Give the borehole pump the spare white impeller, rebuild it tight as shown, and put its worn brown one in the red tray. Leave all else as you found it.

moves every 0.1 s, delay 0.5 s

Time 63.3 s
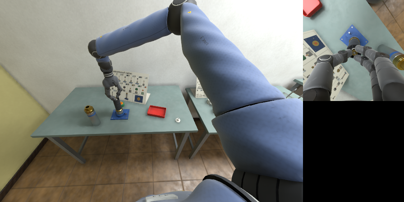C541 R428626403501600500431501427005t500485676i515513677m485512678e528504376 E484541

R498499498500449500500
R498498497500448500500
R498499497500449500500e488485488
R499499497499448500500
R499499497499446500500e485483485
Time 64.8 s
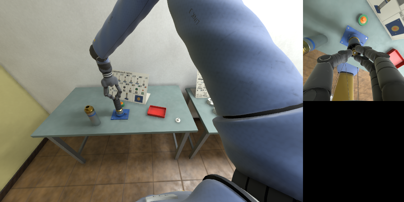C541 R427626402500600500584500555005t500486676i515514677m485512678e510476354 E484541

hold
hold
hold
Rt500503499i500498500m500497499e503507506
R499499499500501500500t500501500i500500501m500499500
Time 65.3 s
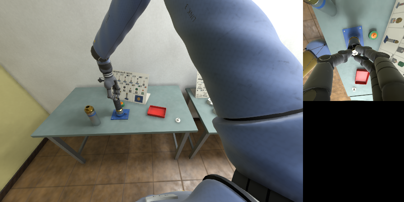C541 R428626402500600500514500599005t500486676i515514677m485512678e506472350 E484541

Rt500498500i500502500m500502500
R499499499500504500500t500497500i500503500m500503500e505508509
R499499499501521500500t500497500i500504500m500504500e513515517
R499498499501540500500t500498500i500503500
R498497499500546500500i500500499
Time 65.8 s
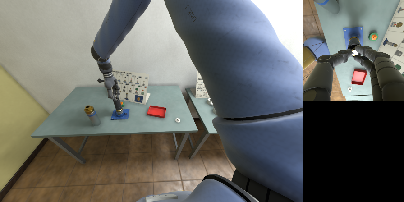C541 R428626402500600500511500599005t500485676i515514677m485512678e507472350 E484541

R498498499500543500500t500499500i500501500m500503500
R498499499501540500500t500498500e505513511
R499499499501545499500i500502501e503513510
R499498500500550499500
R499499501500552500500m500501500
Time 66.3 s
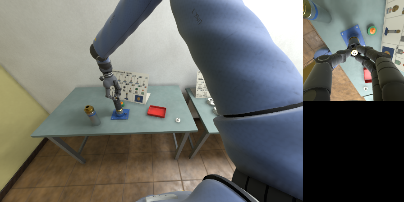C541 R428625402500600500550500586013t500482676i515517677m485516678e513476356 E484541

R500500501500552500500e509521515
R500499500500552500500
R499498499501551499500
R500499499501551499500
R500499499501551499500
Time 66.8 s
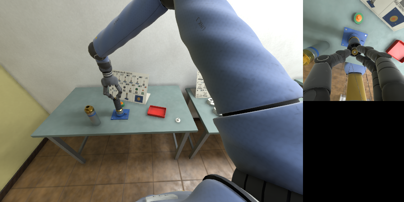C541 R427625403500600500599500517016t500480676i515519677m485519678e518484363 E484541

R501500499500551500500e506521511
R501500500500551500500
R501498499500551500500
R500499498500551499500
R501499499500550499500e502518508
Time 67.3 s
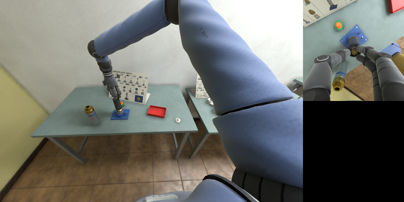C541 R427625403500600500569500427017t500480676i515519678m485519678e525494371 E484541

R501499499501548499500
R500498497501548500500
R500500497500549500500
R501499498500549500500e501517506
R500500498500549499500
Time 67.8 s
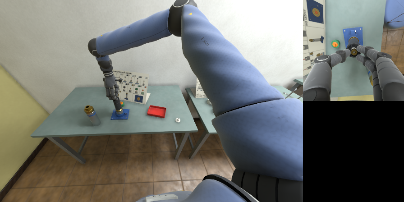C541 R428625403500600500478500402017t500480676i515519678m485519678e529505376 E484541

R499499497500549500500
R499500497500549500500e501517505
R500498498500549499500
R499499497501548499500
R499499497501545500500e499509502
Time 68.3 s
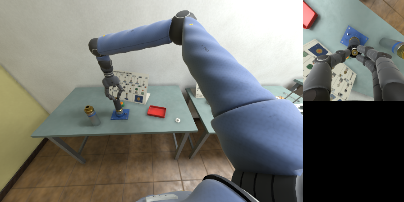C541 R428625403500600500409500459017t500480676i515519678m485519678e532514380 E484541

R499499498500543500500e499502500
R499498498500542500500
R499499498500529500500
R499499499500511500500
R499499499
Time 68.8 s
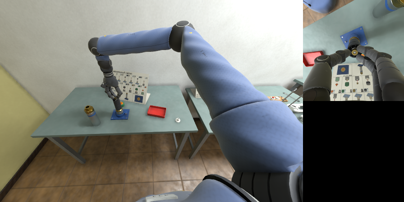C541 R428626402500600500412500548017t500480676i515519678m485519678e533522382 E484541

hold
Rt500501500i500500501m500499500
Rt500504500i500496500m500495500e497497499
R499500499
R499500498t500504500i500495500m500495500e497496499
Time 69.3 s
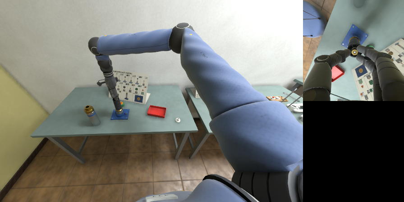C541 R428625402500600500447500585017t500480676i515519678m485519678e534524383 E484541

Rt500504500i500496500m500495500
Rt500504500i500499500m500499500
Rt500499500m500499500
Rt500502499i500497499m500497499
R499499499500499500500t500505498i500494498m500494498
R500499499500486500500t500507497i500493497m500493497e497491497
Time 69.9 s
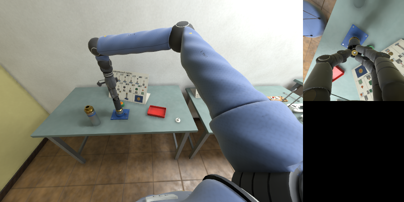C541 R428626402500600500447500585009t500484676i515515678m485515678e533522382 E484541

R500499499500469500500i500494498
R500499499500459500500t500507497e496486495
R500499500500454500500
R500499500500451500500
R500499500500451500500e496487495
R499499500500451500500
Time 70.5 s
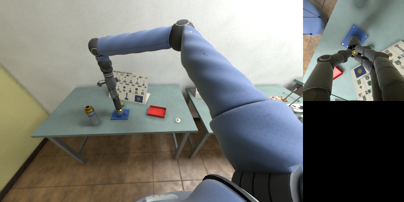C541 R428626402500600500440500580005t500485676i515513678m485513678e533519381 E484541

R499499500500451500500e494485494
R499499500500452500500
R498499499500452500500e493486493
R498499499500455500500
R498499499500458500500e495495497
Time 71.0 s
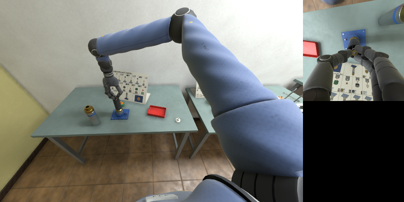C541 R428626402500600500400500506004t500486676i515512678m485512678e531511379 E484541

R498499499499457500500
R498499499499453500500
R498499498500450500500e490484490
R497499498500449501500
R497499497500449501500e489483489
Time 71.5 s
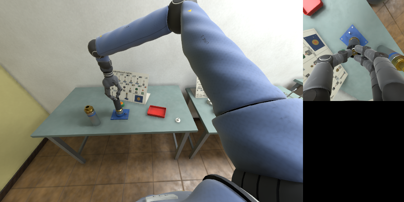C541 R428626403500600500434501425004t500485676i515512677m485512677e528502375 E484541

R498499497500449500500
R498499497500449500500
R498499497499448500500
R498499496500447500500e484483485
R498499496500447500500e484482484
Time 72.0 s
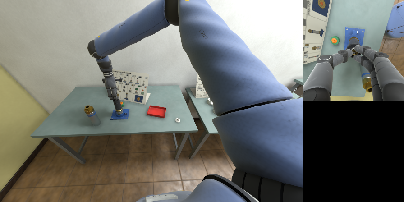C541 R428626404500600500518500402004t500485676i515512677m485512677e524494370 E484541

R499499496500446500500e484485485
R500499496499446500500e484486484
R500499496499447500500e483487484
R500500497499448500500e483488484
R500500497500451501500
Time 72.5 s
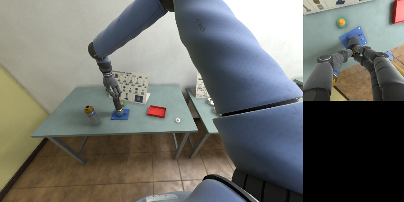C541 R427626403501600500592500461004t500485676i515512677m485512677e517484362 E484541

R501499497500452501500e489494490
R501500498499453500500e494500497
R501500498499454500500e498503502
R501499498500467500500e500503503
R500500499500486500500
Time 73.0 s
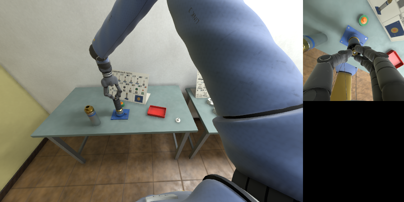C541 R427626402501600500581499558004t500486676i515512678m485512677e509474353 E484541

hold
hold
R499499499500500500500
hold
hold
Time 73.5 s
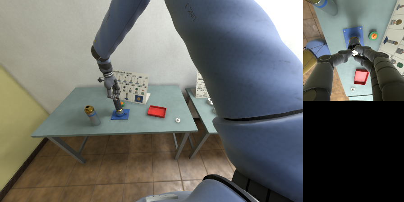C541 R428625402500600500513500599004t500486676i515512678m485512677e507471349 E484541

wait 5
R499499499500501500500t500506498m500496499e501506505
R500500499501502500500t500502499i500498499m500498499e503507507
Rt500499500i500501500m500501500e502506506
R499500498500504500500t500498500i500502500m500502500e503508508
R499499498500521500500t500497500i500504500m500503500e510514515
R499498499500539500500t500496500i500504500m500504500
R498498500500549500500t500498500
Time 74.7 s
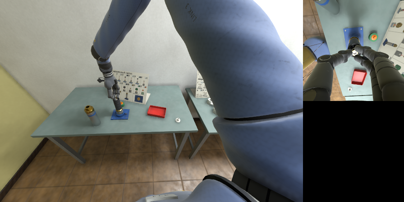C541 R428625402500600500511500599004t500486676i515512678m485512678e507472350 E484541

R498498499500553499500i500502500
R498498499500553499500t500499500i500502500m500502500
R498499499501554500500
R499499500501553500500t500498500
R500499500500552499500
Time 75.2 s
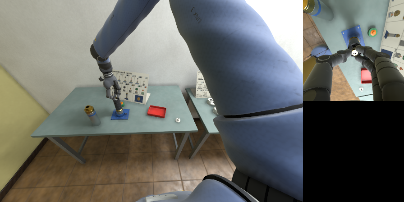C541 R428625402500600500542500591011t500482676i515516678m485516678e513476355 E484541

R500499500500552499500t500499501e506521513
R499499500501552500500
R499498500501551500500i500501500
R500499500500550499500
R501499499500550499500e504521511
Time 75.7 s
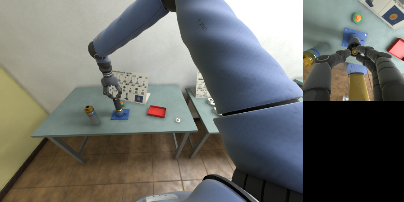C541 R427625402500600500599500513016t500480676i515518678m485519678e521486365 E484541

R501500499500547500500
R500499499501544500500e503512506
R500499499500543499500e499508503
R500498498500545500500
R501499498500548500500
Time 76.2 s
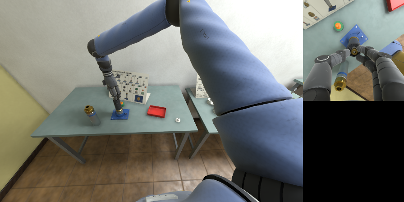C541 R427625403500600500565500424017t500479677i515519678m485519678e526497372 E484541

R501500499500549500500e503519508
R500499498500549499500
R500499497501549499500
R500499497501549499500
R500499498500548500500e502516505
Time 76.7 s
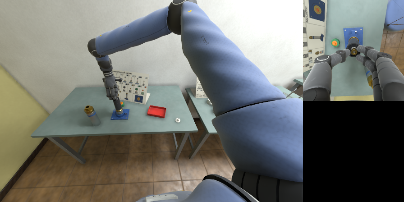C541 R428625403500600500484500401017t500479677i515519678m485519678e529504376 E484541

R500499498500549500500
R500499497500549500500
R499499497500548500500
R498499498501547500500e498514504
R499499497501546499500e497509502
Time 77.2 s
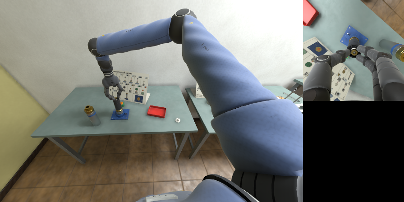C541 R428625403500600500411501454017t500479677i515519678m485519678e532514380 E484541

R499498497500544499500e497503500
R499499498500540500500
R499499499500526500500
R499500499500509500500
hold
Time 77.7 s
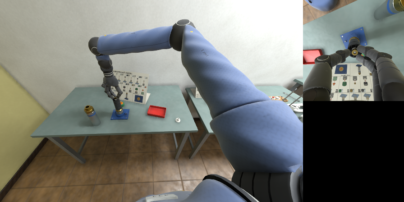C541 R428625402500600500410500543017t500479677i515519678m485519678e534521382 E484541

R499498498
hold
hold
R499500499t500506500i500496501m500496501e498496499
R499501499500499500500e498493498
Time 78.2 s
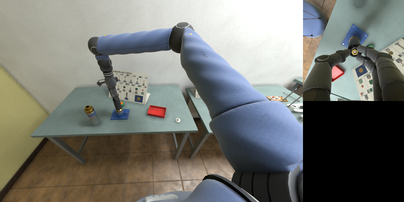C541 R428625402500600500447500585017t500479677i515519678m485519678e533523383 E484541

Rt500506500i500495500m500495500e499497499
R500500498t500506500i500494500m500494500
R500499499t500500499i500494500m500497500
Rt500503499i500498499m500498499
Rt500506497i500496497m500496497
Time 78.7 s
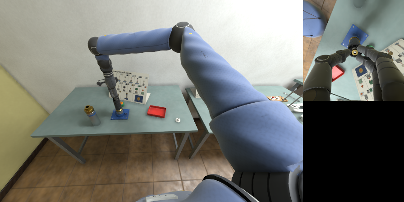C541 R428625402500600500447500585016t500480677i515519678m485518678e533522382 E484541

R499499498500497500500t500509496i500495497m500494497e498497499
R500499499500482500500t500507497i500496498m500496498e497487496
R500498499500465500500t500506498
R500498500500456500500
R500499500500453500500t500507497i500495498m500495498e496487495
R499499500500451500500t500508497i500494498
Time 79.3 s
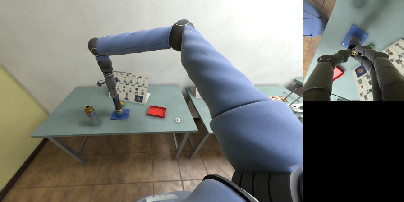C541 R428626402500600500446500584006t500485677i515514678m485514678e533521382 E484541

R499498500500451500500e495485494
R499498500500451501500
R499498500500451500500e494486494
R498499500500451500500
R497498499500452500500
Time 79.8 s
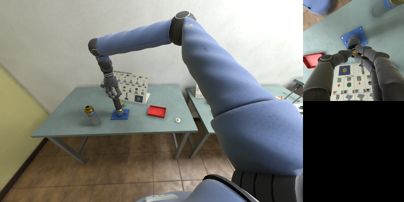C541 R429626402500600500407500537005t500486677i515514678m485513678e532513379 E484541

R498498499500457500500
R498499499500460500500
R498498498500456500500
R498499498499452500500
R497499498499449500500e490486491
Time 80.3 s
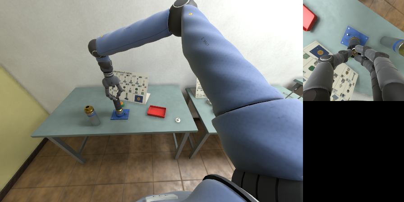C541 R428626403500600500416500446005t500486677i515513678m485513678e529504376 E484541

R498499497500449500500
R498499497500449501500e489482488
R498499497500448500500
R498499496500448500500
R498499496499448500500
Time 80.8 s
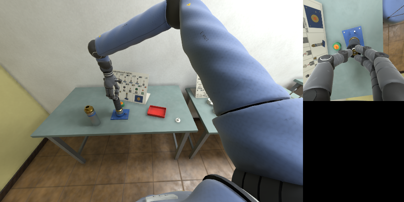C541 R428626404501600500484500401005t500486677i515513678m485513678e526497372 E484541

R499499496499447500500e485484486
R499499496500447500500e484484484
R500499496500446500500e484484484
R500499496499446500500e484486484
R500499497499446500500e483487484
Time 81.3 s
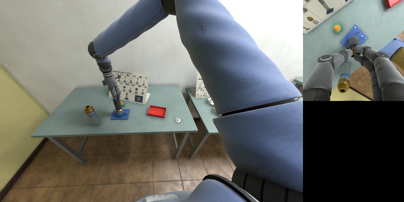C541 R427626403500600501573500432005t500486677i515513678m485513677e520487365 E484541

R501499497500448500500
R501499497500452500500
R501499498500453500500e492497494
R501499498499453500500e499502501
R502499499499456500500e501504503
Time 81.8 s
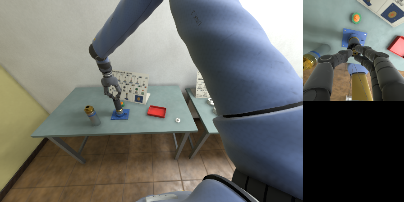C541 R427626403500600500596500527005t500486677i515513678m485513678e512477356 E484541

R501499499500473500500
hold
hold
hold
R500499499500501500500t500504498i500498499m500498499e502507507
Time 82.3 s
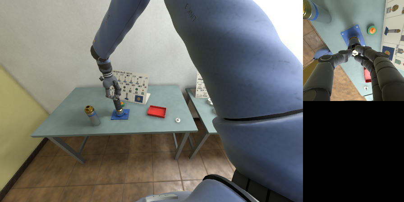C541 R428625402500600500534500594005t500486677i515513678m485513678e506471349 E484541

Rt500501500i500500501m500500501e505508509
R500499499500501500500t500498500i500501500m500501500
R499499499500504500500t500497500i500503500m500503500e503508507
R499499499500521500500t500497500i500504500m500504500e510514515
R499498499500540500500t500495500i500505500m500505500
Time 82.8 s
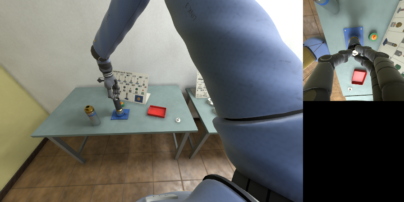C541 R428625402500600500511500599005t500486677i515513678m485513678e506471349 E484541

R498497500501545500500
R498499499501542499500i500502500m500502500
R498499499500541499500e505514512
R498499499500545500500
R498498500501551500500e509518514
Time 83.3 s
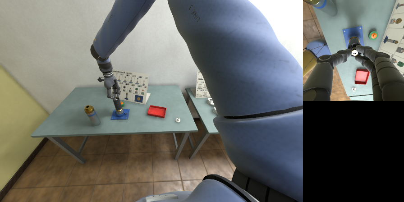C541 R428625402500600500526500597011t500483677i515516678m485516678e511474354 E484541

R500499500500553500500
R500499500500551500500
R500499500500551499500
R499499500500551499500e505521513
R500499500501551499500
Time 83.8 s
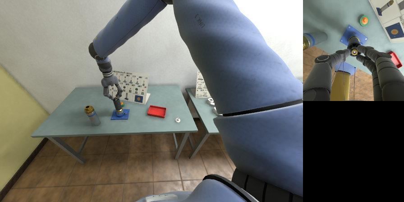C541 R427625402500600500589500545018t500479677i515520678m485519678e517482361 E484541

R500499499501551500500
R500500498500551500500e507522512
R501499500500551499500
R501499499500551499500
R501499498500550500500e505519509
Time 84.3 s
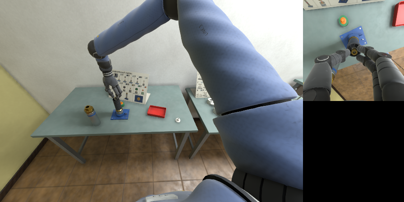C541 R427625403500600500587500450018t500479677i515520678m485519678e524492369 E484541

R501499499501549500500
R500499498501549499500
R500499498500549499500
R500499498500549500500e503518507
R501499498500549500500
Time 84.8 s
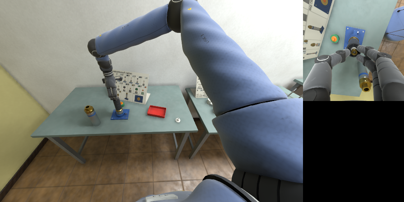C541 R428625403500600500507500400018t500479677i515520678m485519678e529503375 E484541

R501499497500548500500
R499499497500549500500e501516505
R499499497500549499500
R499499497500548499500
R499499497501547500500
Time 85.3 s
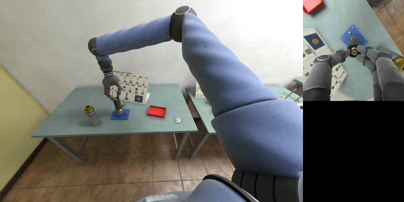C541 R428625403500600500423500436018t500479677i515520678m485519678e532512379 E484541

R499499498501546500500e499509502
R499499498500544500500e497502500
R498499498500542500500
R499499498500529500500
R500499499500511500500
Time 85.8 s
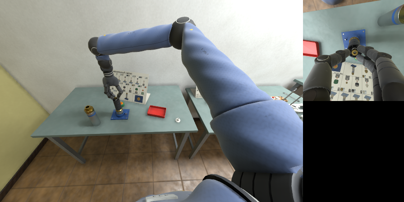C541 R428625402500600500403500523018t500479677i515520678m485519678e533520382 E484541

hold
hold
R498500498t500503500i500498500m500498500e496497499
R498501498t500506500i500495500m500495500e495494498
R499500498500499500500i500495500e497497499
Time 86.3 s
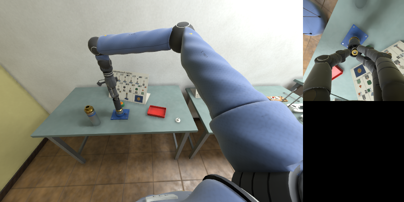C541 R428625402500600500446500584018t500479677i515520678m485519678e534523383 E484541

Rt500506500i500495500m500495500e498501500
Rt500506500i500494500m500499500
Rt500501500i500498500
Rt500504498i500497499m500497499
R499499499501497500500t500506496i500495497m500494497e497497499
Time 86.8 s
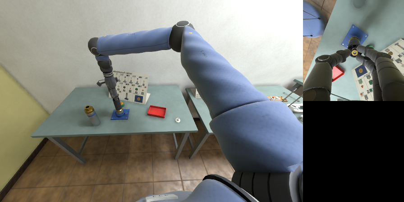C541 R428626402500600500447500585014t500482677i515518678m485518678e533522382 E484541

R500499499501481500500m500494498e496488496
R500498499500464500500i500496498m500496498
R500498500500456500500t500507498m500496499e496488496
R500498500500453500500t500508497i500496498
R499498500500452500500i500495498m500495498e495486495
